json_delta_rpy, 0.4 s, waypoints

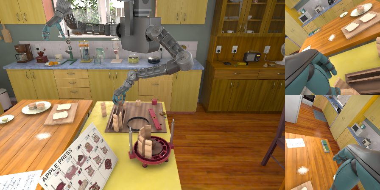R 602 -198 1525, 0 0 -100, 100 0 0, 96, tips 15 -12 123, 21 106 124, 4 106 125, -13 107 122. L 400 182 1091, 0 0 -100, -89 46 0, 31, tips 15 -24 124, 24 -69 126, 6 -70 125, -10 -40 66. Base. Camera 1124 1054 1692, -67 -60 -44, -67 74 0

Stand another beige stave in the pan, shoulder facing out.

{"right": {"position": {"x": 0.1, "y": -0.1, "z": 0.1}}, "left": {"position": {"x": -5.6, "y": -119.9, "z": -8.5}, "rotation": {"roll": 0.2, "pitch": 0.0, "yaw": -36.4}, "thumb": {"thumb_x": -0.3, "thumb_y": 0.4, "thumb_z": 0.0}, "index": {"index_x": 0.0, "index_y": -0.1, "index_z": 0.0}, "middle": {"middle_x": 0.0, "middle_y": -0.1, "middle_z": 0.0}, "ring": {"ring_x": 0.0, "ring_y": 0.0, "ring_z": 0.1}}}
